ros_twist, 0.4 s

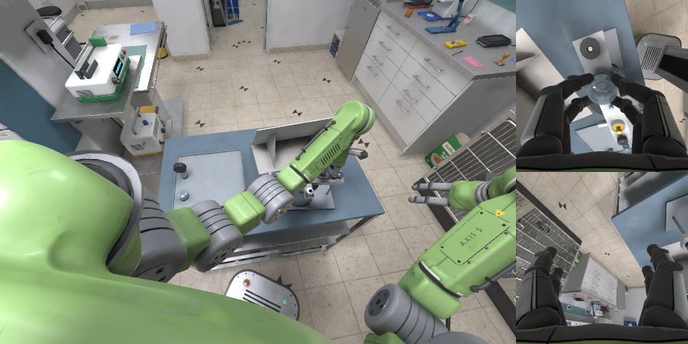R 494 -352 341, 41 -15 -90, 3 99 -15, 126, tips 18 -74 147, 18 74 147, -18 74 147, -18 -74 147. L 561 -48 214, 0 0 -100, -99 -11 0, 23, tips 19 20 145, 18 -19 146, -18 -19 145, -18 20 146. Base. Head 23 57. Camera 98 26 825, 50 21 -84, 39 -92 0

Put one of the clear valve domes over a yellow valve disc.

right_twist: {linear: {x: 0.000, y: 0.000, z: 0.000}, angular: {x: 0.00, y: 0.00, z: 0.00}}
right_gripper: {position: 0.126}
right_thumb: {thumb_x: 0.000, thumb_y: 0.000, thumb_z: 0.000}
right_index: {index_x: 0.000, index_y: 0.000, index_z: 0.000}
right_middle: {middle_x: 0.000, middle_y: 0.000, middle_z: 0.000}
right_ring: {ring_x: 0.000, ring_y: 0.000, ring_z: 0.000}
left_twist: {linear: {x: -0.001, y: 0.000, z: -0.022}, angular: {x: 0.00, y: 0.00, z: 0.00}}
left_gripper: {position: 0.008}
left_thumb: {thumb_x: 0.000, thumb_y: 0.000, thumb_z: 0.000}
left_index: {index_x: 0.000, index_y: 0.000, index_z: 0.000}
left_middle: {middle_x: 0.000, middle_y: 0.000, middle_z: 0.000}
left_ring: {ring_x: 0.000, ring_y: 0.000, ring_z: 0.000}
cmd_vel: {linear: {x: 0.000, y: 0.000}, angular: {z: 0.000}}
head: {pan: 0.00, tilt: 0.00}
